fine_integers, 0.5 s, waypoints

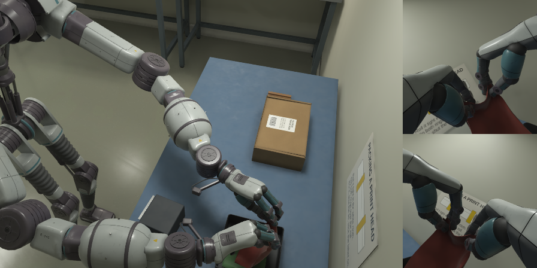R 998 -276 1035, 69 33 -65, 58 29 76, 0, tips 23 57 150, 30 75 156, 5 70 156. L 993 -200 1034, 71 -28 -65, -61 23 -76, 0, tips 23 -55 150, 30 -74 156, 6 -70 155. Base. Camera 950 -732 1939, -20 65 -74, 96 29 0
99799,-27589,103512,13299,21227,9733,0,2345,5667,14993,2995,7494,15626,531,6989,15571,99298,-20038,103353,-14156,20544,-9475,0,2272,-5534,14996,2991,-7442,15611,583,-6984,15493,0,0,0

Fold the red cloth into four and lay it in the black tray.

100287,-27508,102762,13314,21234,9714,0,2502,6607,14576,2953,6846,15463,582,6869,15466,99823,-20085,102723,-14208,20635,-9381,0,2506,-6587,14581,2943,-6839,15508,612,-6865,15489,-1,8,1
